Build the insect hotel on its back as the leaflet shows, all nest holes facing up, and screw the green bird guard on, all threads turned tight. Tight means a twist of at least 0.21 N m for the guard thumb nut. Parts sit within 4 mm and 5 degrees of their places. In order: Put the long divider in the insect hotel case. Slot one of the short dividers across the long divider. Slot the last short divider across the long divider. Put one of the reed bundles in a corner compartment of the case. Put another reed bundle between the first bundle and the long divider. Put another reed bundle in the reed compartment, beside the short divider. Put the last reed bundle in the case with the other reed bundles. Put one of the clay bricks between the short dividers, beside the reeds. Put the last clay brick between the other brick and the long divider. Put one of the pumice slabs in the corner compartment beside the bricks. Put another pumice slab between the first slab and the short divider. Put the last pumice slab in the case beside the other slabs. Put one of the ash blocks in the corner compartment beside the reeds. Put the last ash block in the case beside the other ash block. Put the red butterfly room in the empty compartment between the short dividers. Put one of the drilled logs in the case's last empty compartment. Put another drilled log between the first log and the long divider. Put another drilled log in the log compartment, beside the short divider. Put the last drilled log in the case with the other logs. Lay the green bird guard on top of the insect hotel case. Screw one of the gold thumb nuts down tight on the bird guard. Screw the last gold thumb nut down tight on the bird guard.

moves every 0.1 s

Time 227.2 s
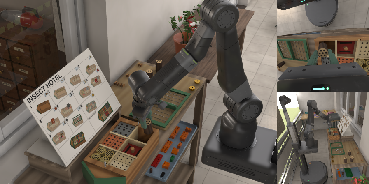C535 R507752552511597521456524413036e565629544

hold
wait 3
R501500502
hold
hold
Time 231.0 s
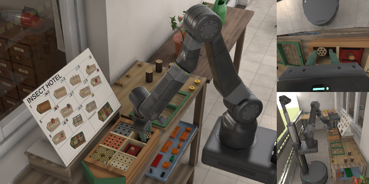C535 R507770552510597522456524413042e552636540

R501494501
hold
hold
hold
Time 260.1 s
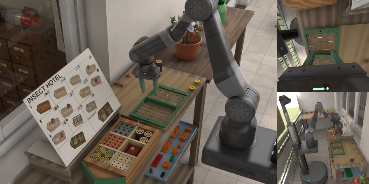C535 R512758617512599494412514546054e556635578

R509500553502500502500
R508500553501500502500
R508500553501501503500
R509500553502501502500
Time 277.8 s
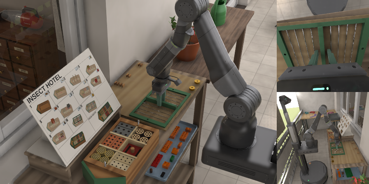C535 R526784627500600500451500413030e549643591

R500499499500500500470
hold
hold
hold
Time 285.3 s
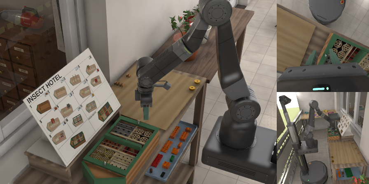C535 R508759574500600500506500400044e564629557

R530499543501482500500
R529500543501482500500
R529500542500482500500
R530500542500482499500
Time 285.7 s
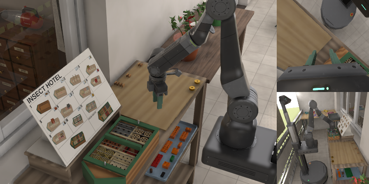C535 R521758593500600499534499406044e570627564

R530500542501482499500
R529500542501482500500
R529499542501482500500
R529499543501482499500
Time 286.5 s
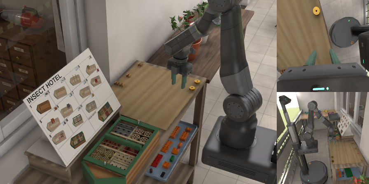C535 R547759630500600500578500438044e576628580

R529499543501482499500
R529500542501482500500
R528501542501482500500
R527506540501483499500
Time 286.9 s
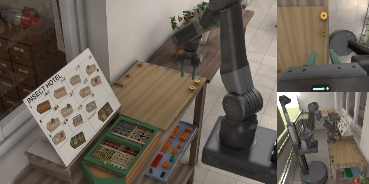C535 R560759648500600500592500462044e579630590

R524513535501485499500
R515526522500491499500
R506536509500496500500
R501534501501499500500
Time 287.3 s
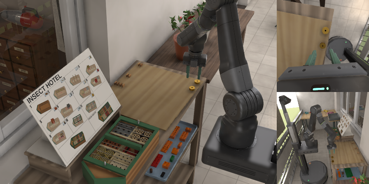C535 R567770659500600499597500476044e577637604

R500525499
R499513499
hold
hold
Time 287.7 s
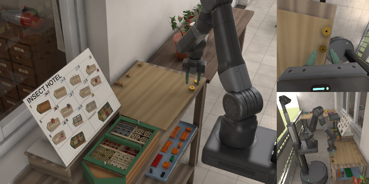C535 R567777659500600500597500476044e574640609

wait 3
R500499498
R500499497
hold
hold
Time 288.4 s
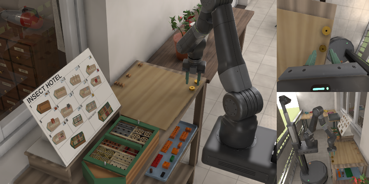C535 R567777658500600501597500476044e574640609

hold
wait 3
R500506499
R500513500
R501515500
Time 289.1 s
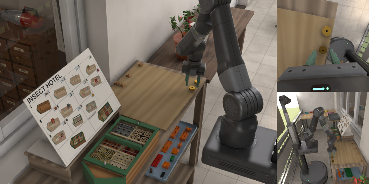C535 R567780659500600500597500476044e573641611

R501512499
R500511499
R500509499
R500505499
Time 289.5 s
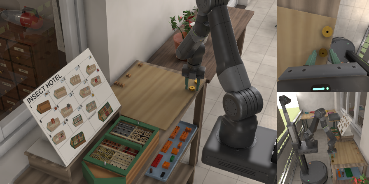C535 R567785659500600500597500476044e571645615

hold
hold
R500499499500501500460
R500499499500501500460
R501499499500500500460
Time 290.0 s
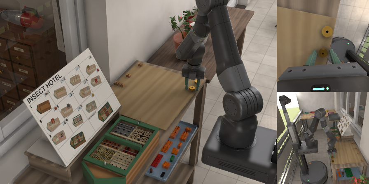C535 R567785659500600500597500475044e571645615

R501499499500500500460
hold
hold
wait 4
R500487498
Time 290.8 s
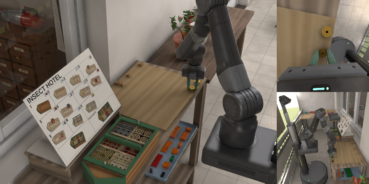C535 R567785659500600500597500475027e571645615

R500472499
R500459499
R500452498500499500500
R496452492500497500500
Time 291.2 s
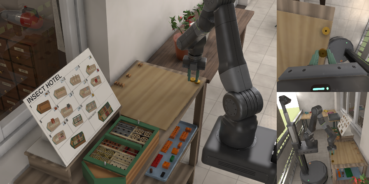C535 R567772659500600501597500475027e577636603

R490457484500495500500
R482472472500490500500
R475488461500486500500
R472497456499484500500
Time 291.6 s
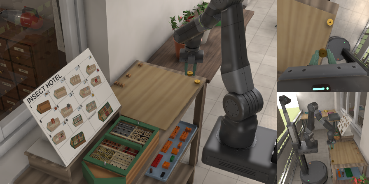C535 R560756647501600501599500490027e580629588

R472498456499484500500
R472498456500484500500
R472498455500484501500
R472498456499484501500
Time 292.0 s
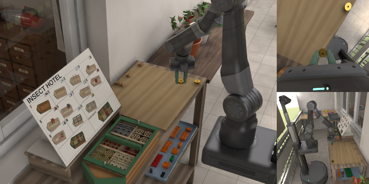C535 R548756631501600501599499512027e579627577

R472498456499484500500
R472498456499484500500
R472498456499484501500
R472498456499484501500
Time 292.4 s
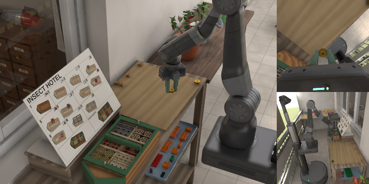C535 R536755612501600501594499535027e578625568

R472498456499484500500
R471498456499484500500
R471499456499484501500
R472499456499484501500
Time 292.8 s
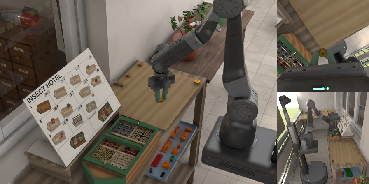C535 R522754590501600501580499560027e575625562

R471498456499484500500
R471498456499484500500
R471498457499484501500
R472498457499484501500
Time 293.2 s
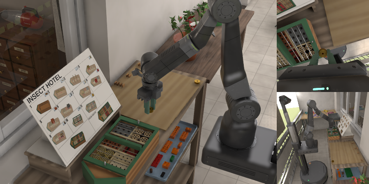C535 R511753573501600501566499575027e570627555

R472498456500484500500
R471498456500483500500
R471498457499483501500
R472498457499484500500
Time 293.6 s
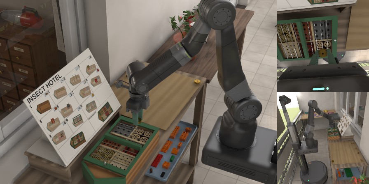C535 R496752552500600501542499591027e563629548

R472498457499484500500
R472498457499484500500
R472498457499484500500
R472498457499484501500
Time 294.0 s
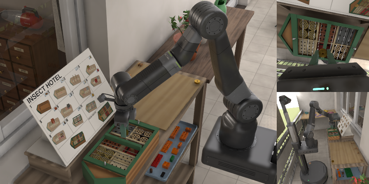C535 R484752532501600501518499598027e555634540

R473498457499485501500
R473498458500485500500
R474498460500485500500
R479498468499487501500
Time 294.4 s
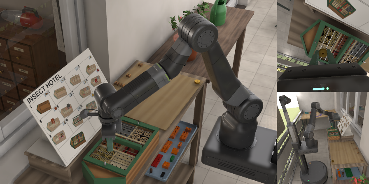C535 R471751514501600501494499600027e546641530

R486498477499491501500
R494498489
R499498497500499500500
hold
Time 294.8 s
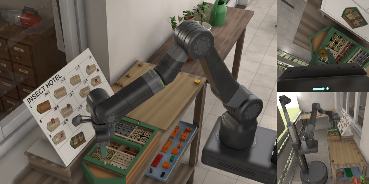C535 R467751507500600501486499599027e544644527

hold
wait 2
R502499502
hold
R502499502
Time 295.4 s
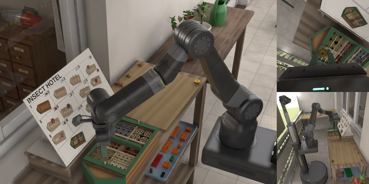C535 R467751508500600501486499599027e544644527

hold
hold
hold
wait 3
R501505501
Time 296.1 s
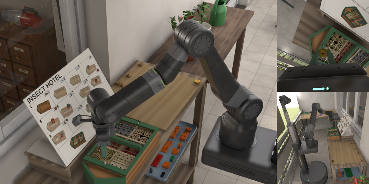C535 R467751508500600501486499599027e544643527

R501512501
R501517500
R501518500
R501515501
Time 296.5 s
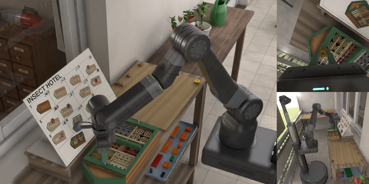C535 R467759508500600501486499599027e541646526

R502511501
R502508501
R501506500
R501504500
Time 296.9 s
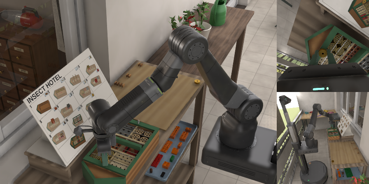C535 R467763508500600501486499599027e539648525

R501503500
R501502501
hold
hold
hold
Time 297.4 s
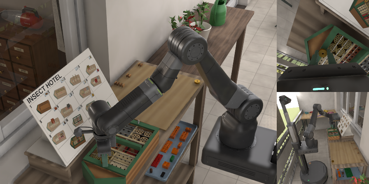C535 R467764508500600501486499599027e539648525

R501501500
R501503500
R501503500
R501502500499504500500
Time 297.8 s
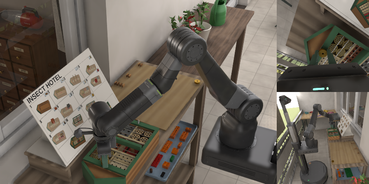C535 R467765508500600500487500599027e538649524

R501500500499523500500
R501500500500543500500
R501500500500551500500
R501500500500553501500
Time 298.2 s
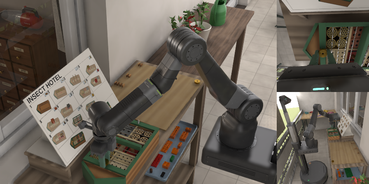C535 R467765508500600500548500588027e538649525

R501500500500554500500
R501500500500554500500
R501500500500553500500
R501500500500553500500
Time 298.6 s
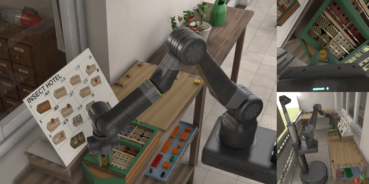C535 R467765508500600500597500525027e538649525

R501500500500553500500
R501500500500553500500
R501500500500554500500
R501500500500554500500
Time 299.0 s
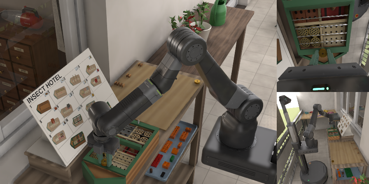C535 R467765508500600500584500446027e538649525

R501500500500553500500
R501500500500553500500
R501500500500554500500
R501500500500554500500
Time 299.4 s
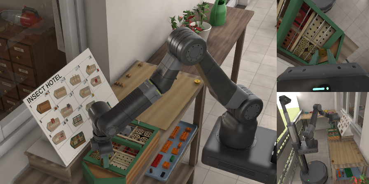C535 R467765508501600500518500402027e538649525

R501500500500553500500
R501500500500553500500
R501500500500554500500
R501500500500554500500
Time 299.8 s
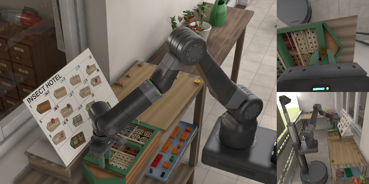C535 R467765508500600500441500419027e538649525

R501500500500553500500
R501500500500553500500
R501500500500554500500
R501500500500554500500
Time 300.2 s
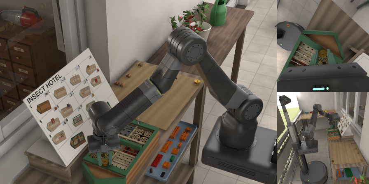C535 R467765508500600500401500488027e538649525

R501500500500553500500
R501500500500553500500
R501500501500553500500
R501500501500550500500
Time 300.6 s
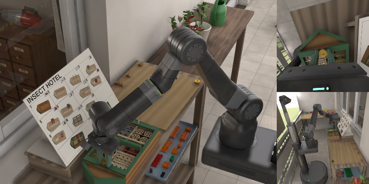C535 R467765508500600500423500563027e538649525

R501500500500531500500
R501500500500511500500
hold
hold
R501500500500499500510
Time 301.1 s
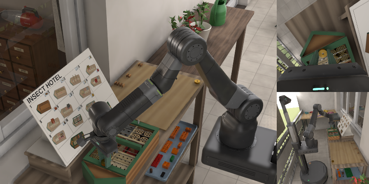C535 R467765508500600500436500577027e538649525

hold
hold
hold
R501499501500496500500
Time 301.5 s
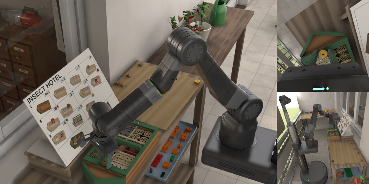C535 R467765508500600500435500576037e538649524

R501498501500477500500
R501499501500457500500
R501499501500447500500
R501499501500445500500
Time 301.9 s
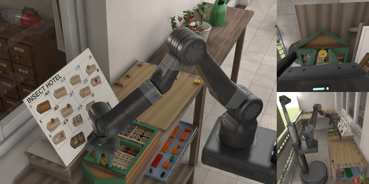C535 R467765508500600500405500531037e538649524

R501499500499445500500
R502499500499446500500
R501499501500446500500
R501499501500445500500
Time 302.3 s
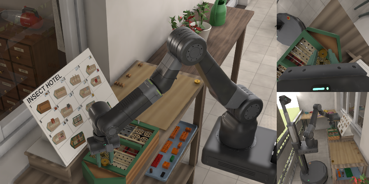C535 R467765508500600500413500450037e538649525

R501499501500445500500
R501499501500445500500
R501499500500445500500
R501500500500445500500
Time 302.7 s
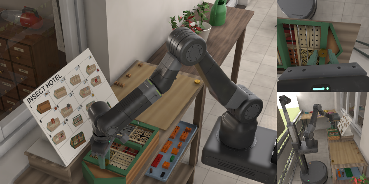C535 R467765508501600500480500402037e538649525

R502499500500446500500
R502499501500446500500
R501499501500445500500
R501499501500445500500
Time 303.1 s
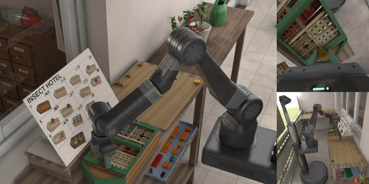C535 R467765508501600500550500413037e538649524

R501499500500445500500
R501499500500445500500
R501499500500446500500
R501499501499446500500
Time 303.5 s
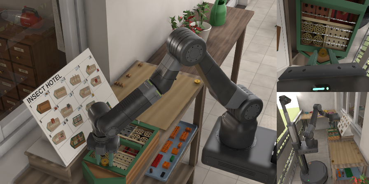C535 R467765508501600501599499490037e538649524

R501499501499445500500
R501499501500445501500
R501499500500445501500
R501499500500445500500
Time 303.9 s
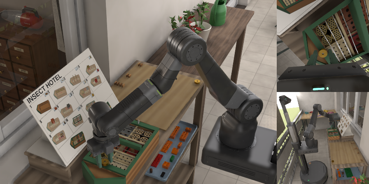C535 R467765508500600500574500567037e538649524

R501499501500446500500
R501500501500449500500
R501500500500465500500
R501500500500484500500
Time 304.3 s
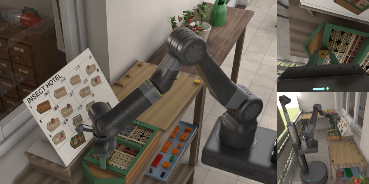C535 R467765508500600501513499599037e538649524

R501499501499495500500
R502499501
hold
R501499500500500500492
